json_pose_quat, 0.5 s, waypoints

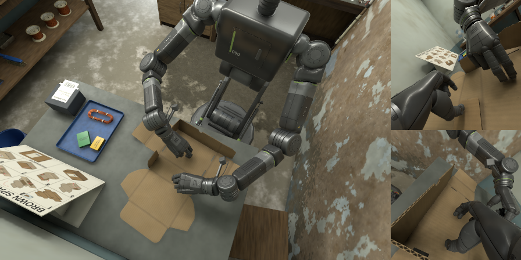R 486 -53 17, 1 0 -100, 4 100 0, 62, tips 16 9 124, 24 85 125, 6 86 125, -10 41 66, -21 39 60. L 610 26 38, 16 -41 -90, -33 84 -44, 23, tips 15 -21 124, 15 -75 125, 6 -43 74, -10 -40 66, -21 -39 59. Base. Camera 724 132 900, -37 -19 -91, -53 85 4
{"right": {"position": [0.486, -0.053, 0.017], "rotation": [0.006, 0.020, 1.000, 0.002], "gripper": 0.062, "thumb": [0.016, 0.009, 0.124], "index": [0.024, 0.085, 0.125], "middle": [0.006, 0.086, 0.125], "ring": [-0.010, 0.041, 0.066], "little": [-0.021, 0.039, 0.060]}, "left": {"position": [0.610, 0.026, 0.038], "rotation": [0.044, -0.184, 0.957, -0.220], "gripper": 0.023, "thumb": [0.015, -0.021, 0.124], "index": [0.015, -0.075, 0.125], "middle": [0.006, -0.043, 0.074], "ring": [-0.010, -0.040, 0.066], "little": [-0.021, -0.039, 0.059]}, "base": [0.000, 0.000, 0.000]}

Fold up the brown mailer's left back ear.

{"right": {"position": [0.484, -0.054, -0.001], "rotation": [0.000, 0.018, 1.000, 0.000], "gripper": 0.047, "thumb": [0.013, 0.014, 0.124], "index": [0.024, 0.084, 0.125], "middle": [0.007, 0.087, 0.126], "ring": [-0.010, 0.041, 0.065], "little": [-0.021, 0.039, 0.059]}, "left": {"position": [0.611, 0.044, 0.063], "rotation": [0.032, -0.167, 0.970, -0.175], "gripper": 0.016, "thumb": [0.015, -0.028, 0.123], "index": [0.016, -0.068, 0.124], "middle": [0.006, -0.043, 0.073], "ring": [-0.010, -0.041, 0.065], "little": [-0.021, -0.039, 0.058]}}
